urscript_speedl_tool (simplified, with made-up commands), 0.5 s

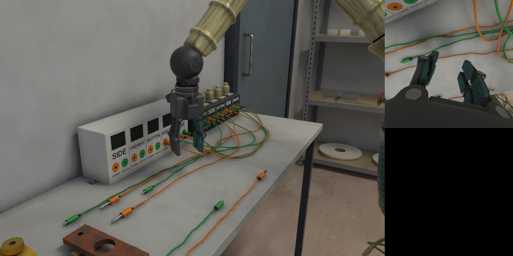R -17 340 863, -1 100 1, 92 0 38, 56. Camera 433, 0 32 95, 100 1 0

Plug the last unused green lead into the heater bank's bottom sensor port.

speedl(in_tool([-0.259, -0.015, -0.003, -0.02, 0.03, 1.25]), a=5)
rq_move(128)
